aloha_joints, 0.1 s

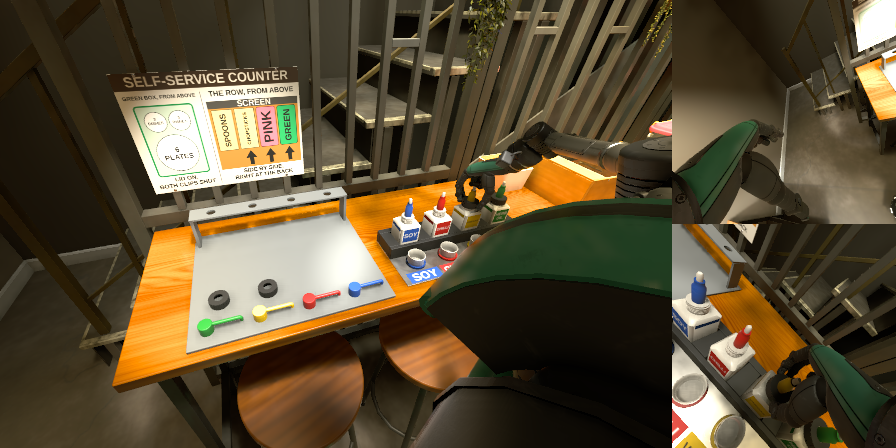R joints 71 98 -92 47 137 -52 -55, 280 -792 115, 0 1 -100, 98 -19 -1, 38, tips 15 19 124, 24 72 126, 6 72 126, -10 40 66, -22 40 59. L joints 23 117 24 100 117 -92 19, 327 374 537, 0 0 -100, -100 0 0, 96, tips 15 12 123, 21 -106 124, 4 -106 125, -13 -107 122, -28 -104 102. Torso joints 401. Base. Head -45 36. Camera 68 -63 525, 57 -57 -59, -71 -71 1
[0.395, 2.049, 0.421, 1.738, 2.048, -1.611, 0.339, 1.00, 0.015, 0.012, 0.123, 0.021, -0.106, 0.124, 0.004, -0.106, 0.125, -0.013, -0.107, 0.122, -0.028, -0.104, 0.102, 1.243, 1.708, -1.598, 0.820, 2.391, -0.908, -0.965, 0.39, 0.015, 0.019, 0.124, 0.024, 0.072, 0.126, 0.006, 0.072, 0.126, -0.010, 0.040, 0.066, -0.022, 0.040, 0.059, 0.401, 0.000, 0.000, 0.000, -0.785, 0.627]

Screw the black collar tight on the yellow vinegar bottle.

[0.396, 2.049, 0.421, 1.738, 2.047, -1.612, 0.339, 1.00, 0.015, 0.012, 0.123, 0.021, -0.106, 0.124, 0.004, -0.106, 0.125, -0.013, -0.107, 0.122, -0.028, -0.104, 0.102, 1.121, 1.820, -1.517, 1.074, 2.149, -0.679, -0.470, 0.23, 0.015, 0.018, 0.124, 0.024, 0.071, 0.126, 0.006, 0.066, 0.126, -0.009, 0.040, 0.065, -0.021, 0.040, 0.058, 0.401, 0.000, 0.000, 0.000, -0.785, 0.627]
